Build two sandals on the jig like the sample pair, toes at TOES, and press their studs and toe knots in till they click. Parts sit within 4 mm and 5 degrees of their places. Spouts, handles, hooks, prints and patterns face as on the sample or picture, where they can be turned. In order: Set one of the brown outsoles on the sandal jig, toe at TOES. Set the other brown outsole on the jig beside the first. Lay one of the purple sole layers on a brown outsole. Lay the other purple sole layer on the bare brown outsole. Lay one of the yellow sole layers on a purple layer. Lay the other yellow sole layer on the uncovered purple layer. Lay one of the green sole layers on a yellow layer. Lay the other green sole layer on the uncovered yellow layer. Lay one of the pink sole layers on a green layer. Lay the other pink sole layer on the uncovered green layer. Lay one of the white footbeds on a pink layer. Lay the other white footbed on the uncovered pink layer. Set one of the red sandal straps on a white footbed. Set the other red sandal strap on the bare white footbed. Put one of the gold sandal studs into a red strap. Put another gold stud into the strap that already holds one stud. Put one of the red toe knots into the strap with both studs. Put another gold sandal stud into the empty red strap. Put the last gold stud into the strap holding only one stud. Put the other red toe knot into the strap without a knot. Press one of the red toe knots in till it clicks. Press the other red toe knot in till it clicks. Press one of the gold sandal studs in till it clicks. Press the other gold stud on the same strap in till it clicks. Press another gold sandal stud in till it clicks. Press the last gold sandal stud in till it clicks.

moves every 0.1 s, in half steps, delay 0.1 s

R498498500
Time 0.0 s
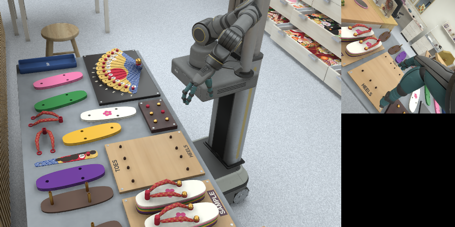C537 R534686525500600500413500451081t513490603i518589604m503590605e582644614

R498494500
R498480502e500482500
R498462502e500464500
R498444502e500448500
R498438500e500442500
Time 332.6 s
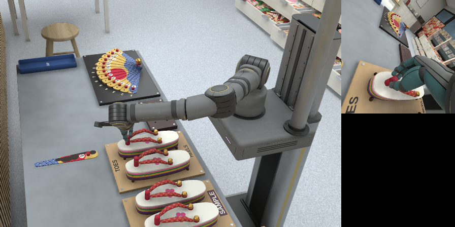C537 R472727519501600505519495598016t512525605i521553606m505554605e546667493

Ri499503500m500501500
hold
R498494502
R498486502
R498476502
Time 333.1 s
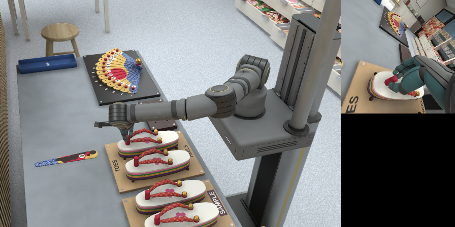C537 R472727519501600505519495598020t512523604i520556606m505555605e546666493

R500466502t500501500
R500462502
R500464502e506488499
R500472502e504492499
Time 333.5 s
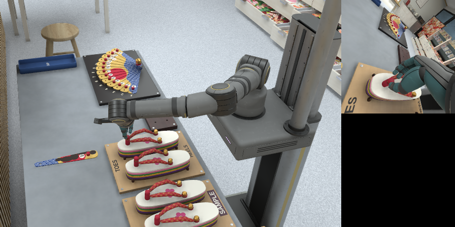C537 R472722519501600505519495598019t513524604i520556606m505555605e547664493

Re502498500
hold
hold
hold
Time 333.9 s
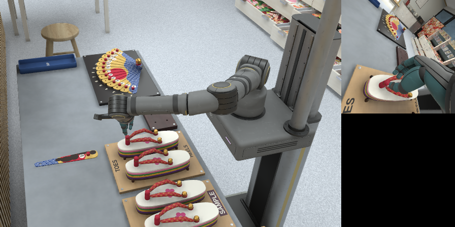C537 R472719519501600505519495598019t513524604i520556606m505555605e547663493

hold
Rt504501501i500503500m501501500
Rt523512498i501516501m501511503
Rt539527487i503543493m500530504
Rt538542473i502552483m499556493
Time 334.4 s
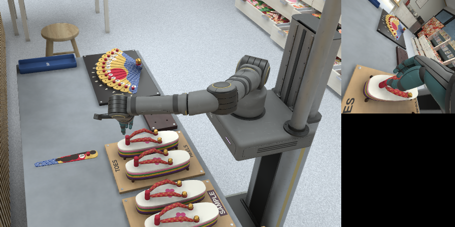C537 R472719519501600505519495598025t536534602i521575606m506568609e547663493

Rt517548464i501545476m498556482
Rt496540468
Rt488523482m499516488
Rt492508494i500498501m499504496
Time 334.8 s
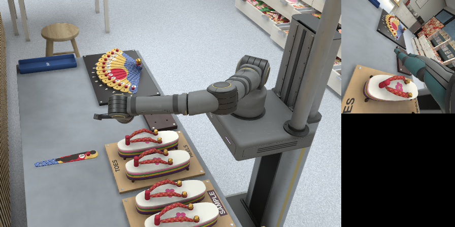C537 R472719519501600505519495598026t555582566i523618584m504622593e547663493

Rt498497505i498462517m500481511
Rt498486513i496426503m500433511
Rt491478518i495426467m501414478
Rt481475516i496457454m501437450
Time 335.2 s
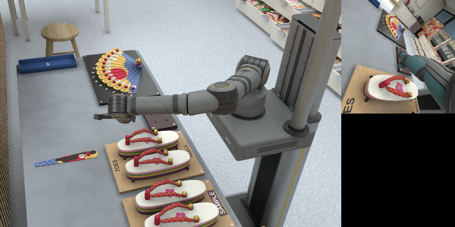C537 R472719519501600505519495598000t547577573i520560596m504577606e547663493

Rt483481511
Rt489490504
Rt497496500
Rt499498501m500500498
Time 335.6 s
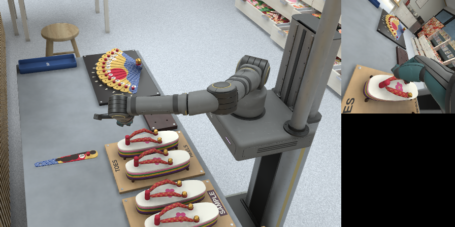C537 R472719519501600505519495598000t529556585i517535554m505534555e547663493

R500498502500494502500t500499501
R502500500499484504500t499499500m500500499
R504500499499472508500t500499499
R506502499498462511500
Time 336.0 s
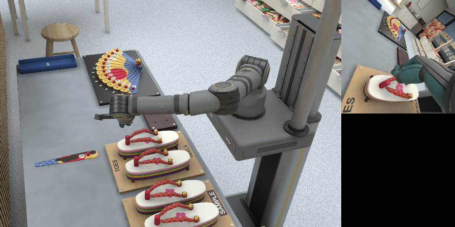C537 R472719519499600504513496599000t529555586i517535554m505534554e550663491

R506502499498454512500
R506504499496450513500
R508504499494448513500e567480479
R508504501494448511500
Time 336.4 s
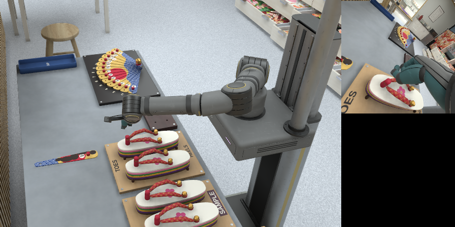C537 R473720518492600501488498599000t529554585i517535554m505534554e560660487

R508502501494448511500
R506502501494450511500
R506504501492450512500
R506504501492450512500
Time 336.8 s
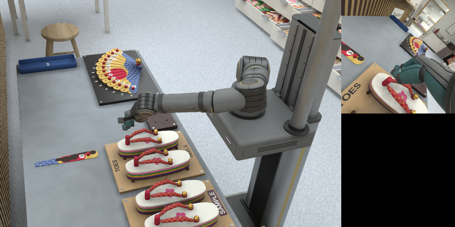C537 R474720518487599494462500592000t529554585i517535554m505534554e568654486

R506504501489448510500
R506504501489448510500
R504504501489448508500
R504504501487450508500
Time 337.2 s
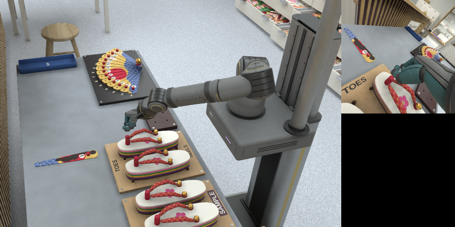C537 R475721517484598485438502578000t529554585i517535554m505534554e570642491

R505506503487450506500
R507506503487450506500
R505506503487450506500
R502500500487450506500
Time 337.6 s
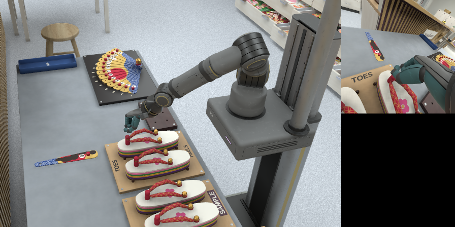C537 R477724518488596474419506559000t529554585i517535554m505534554e560623509

R498492498487450506500e432438678
R497488494485448507500e449464657
R497490494485448505500e457482641
R501496494484448503500e458496639
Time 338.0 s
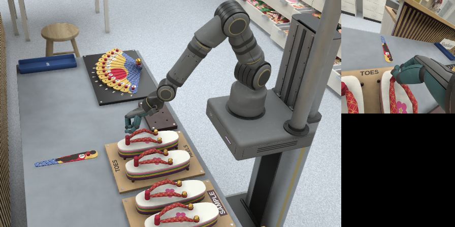C537 R477723517493594466407506535000t529554585i517535554m505534554e550615534

R501500496484448499500
R501502496484448499500
R502504498483448497500
R502506498483448495500
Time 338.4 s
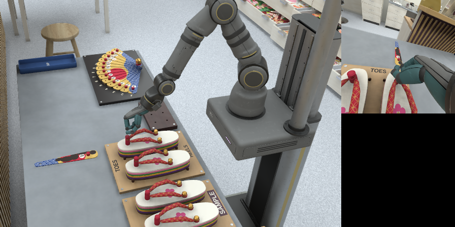C537 R478724516504591459401508508000t529554585i517535554m505534554e545617555

R498508500485452496500
R496518501487462496500
R496522501489474498500
R498520500
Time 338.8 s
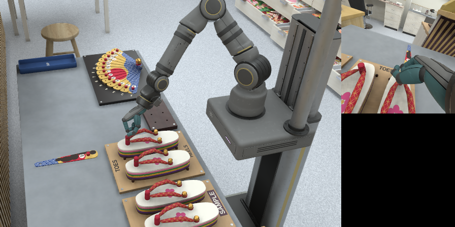C537 R478726516516588455402510484000t529554585i517535554m505534554e541628577

hold
R500506500
hold
R500502500500500500500
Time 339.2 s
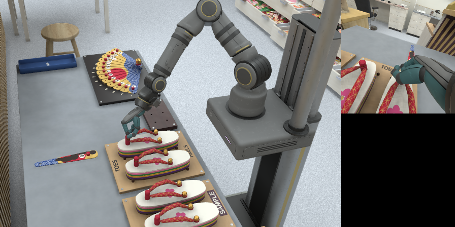C537 R478727516517587454402510482000t529554585i517535554m505534554e540631580

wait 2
R500506500
R500512500
R500516500
R502516500
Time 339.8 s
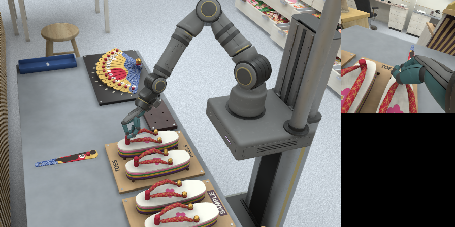C537 R478728516517587454402510482000t529554585i517535554m505534554e539631580

R502516500
R504518501
R504522499
R504524499m500501501
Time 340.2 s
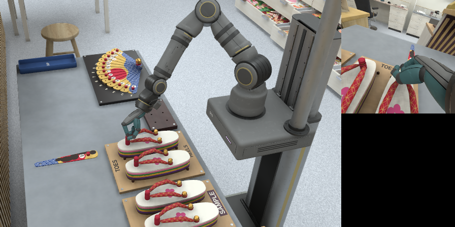C537 R478729516516587454402508482000t529554585i517535554m504533553e538631579

hold
hold
hold
hold
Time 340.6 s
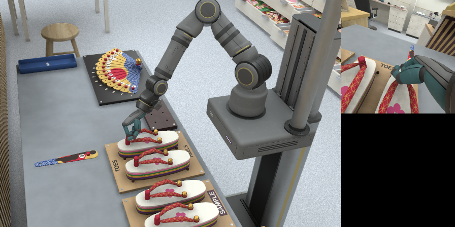C537 R478730516515588455402507482000t529554585i517535554m504533552e538631578

R502522498499500494500
R501520496
Rm501502503
hold
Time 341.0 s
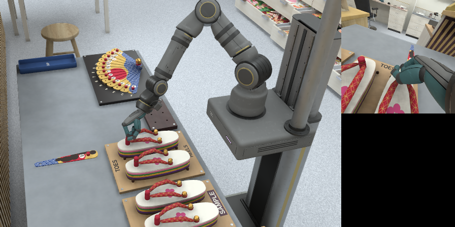C537 R478730516514588455402507482000t529554585i517535554m504533551e538631577

Rm501502504
hold
Rm501502505
hold
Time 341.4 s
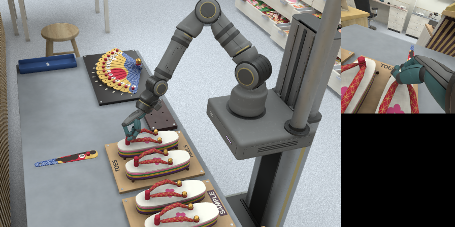C537 R478730516514588455402507482000t529554585i517535554m505533551e538631577

Rm500503505
R502516498m500503505
hold
R502518498
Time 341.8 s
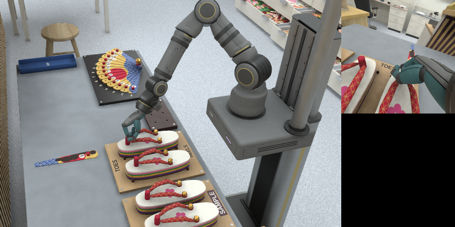C537 R478730516515588455402507482000t529554585i517535554m505534554e538631577

hold
R502520498
hold
Rm500502503
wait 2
R502500498
R503484495499498494500
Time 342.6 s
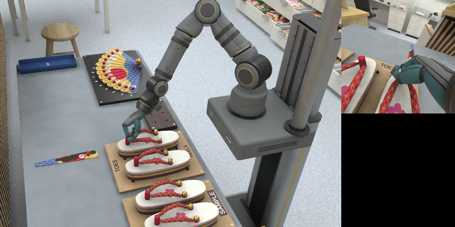C537 R478730516514588455402507482000t529554585i517535554m505534554e538631576

R506466485499488494500
R510454472499478496500m500501502
R516460461500466498500m500499498
R520474452500456498500m500498497e491564556
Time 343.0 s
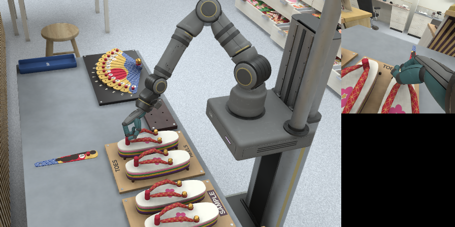C537 R480726513519588456403509476000t529554585i517535554m505536557e540632581

R523490443498450498500
R523496441498448500500m500499498
R522498440498448500500
R524500439500448500500
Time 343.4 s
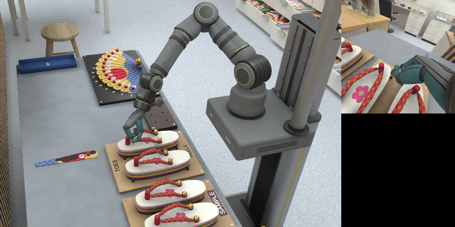C537 R484724505530587462413510452000t529554585i517535554m505534554e536644588

R526502439500448500500
R527506441500448500500
R520516452500458500500
R514526465500470498500
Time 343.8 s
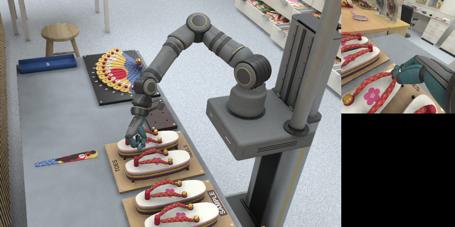C537 R488724496539588472429510430000t529554585i517535554m505534554e530654586

R507526481
hold
hold
hold
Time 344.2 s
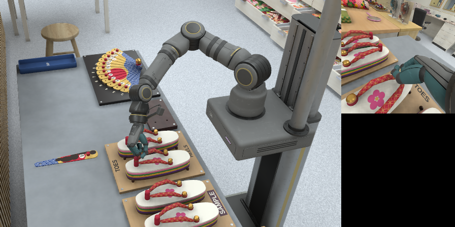C537 R489727493543587476436510423000t529554585i517535554m505534554e528657585

R500500500
hold
R500500500
R500504500500500502500
R500510500
R500512500
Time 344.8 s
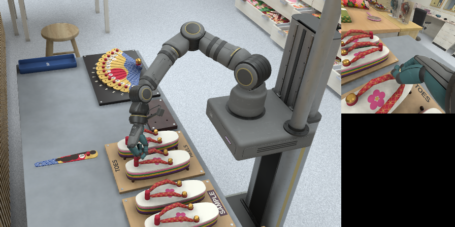C537 R489728493542588476436510423000t529554585i517535554m505534554e528657584

R502514500
R502514502
R504518501
R505520503m500500501
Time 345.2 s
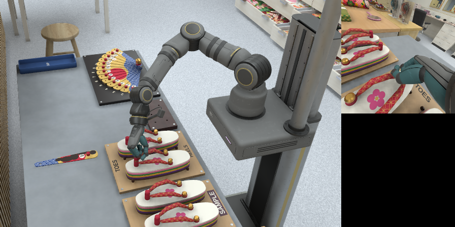C537 R489729493541588476436509423000t529554585i517535554m505533553e528658584

R502522502500498498500
R502522502
hold
hold
